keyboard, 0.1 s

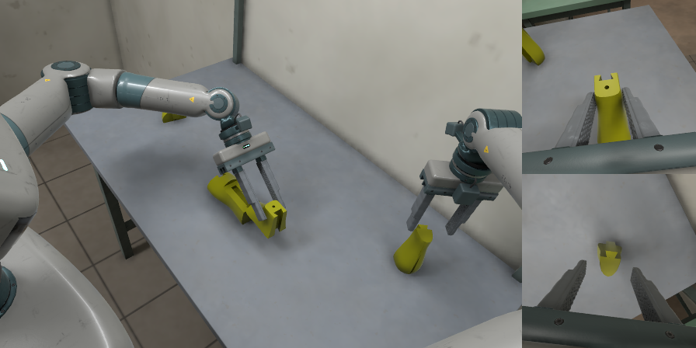R 411 645 486, 1 100 -1, 100 -1 -8, 72. L 77 695 545, 47 62 -63, -80 0 -60, 43. Base. Camera 803, 6 73 68, 100 -8 0

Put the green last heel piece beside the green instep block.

R> f5 L> a2 f1 w1 x6
